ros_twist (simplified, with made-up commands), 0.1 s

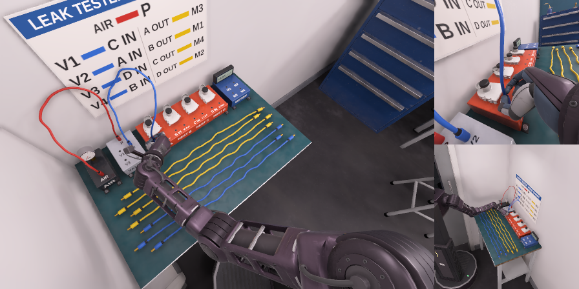R 450 -576 875, 49 -62 -61, -78 -62 0, 0, tips 15 29 90, 16 46 92, 5 36 59, -8 34 53, -18 33 48. Base. Camera 270 -212 1525, -7 -44 -89, -100 8 4

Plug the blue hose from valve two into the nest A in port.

twist: {linear: {x: -0.005, y: -0.007, z: -0.024}, angular: {x: 0.00, y: 0.00, z: 0.00}}
gripper: {position: 0.000}
thumb: {thumb_x: 0.000, thumb_y: 0.000, thumb_z: 0.000}
index: {index_x: 0.000, index_y: 0.000, index_z: 0.000}
middle: {middle_x: 0.000, middle_y: 0.000, middle_z: 0.000}
ring: {ring_x: 0.000, ring_y: 0.000, ring_z: 0.000}
little: {little_x: 0.000, little_y: 0.000, little_z: 0.000}
cmd_vel: {linear: {x: 0.000, y: 0.000}, angular: {z: 0.00}}
